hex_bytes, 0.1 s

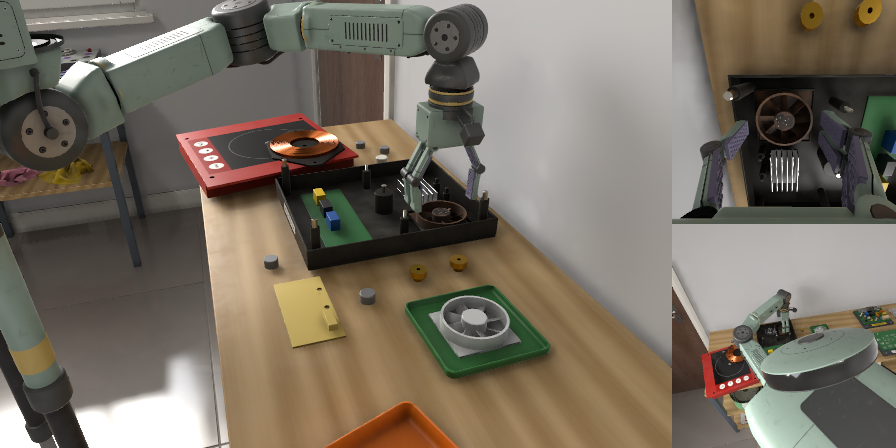R 157 387 759, 0 100 0, -97 0 -26, 88. Base. Camera 441, -2 50 87, 100 3 0

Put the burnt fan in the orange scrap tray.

7FF7FF83580080080044E800800800
